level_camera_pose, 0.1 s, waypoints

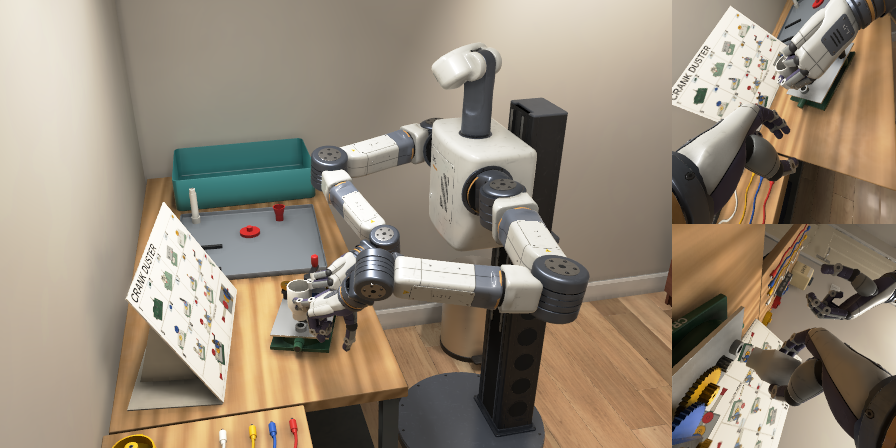R -94 795 1221, -96 27 5, -5 0 -100, 48, tips 15 17 124, 24 79 125, 6 79 125, -10 43 56, -22 42 51. L -21 794 1058, 0 100 0, 78 0 -63, 40, tips 15 -20 124, 23 -75 125, 6 -75 125, -10 -41 65, -22 -39 59. Base. Camera 926, -1 45 89, 100 2 0
R476699555404527505495500400048t500500500i500500500m500500500r500500500l500500500 L495698514500600500578500437040t500500500i500500500m500500500r500500500l500500500 B500500500

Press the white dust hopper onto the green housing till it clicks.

R476702554404526503496500400034t501517497i499492499m500491498r500499500l501499501 L495698515499600501578501438040l500500499
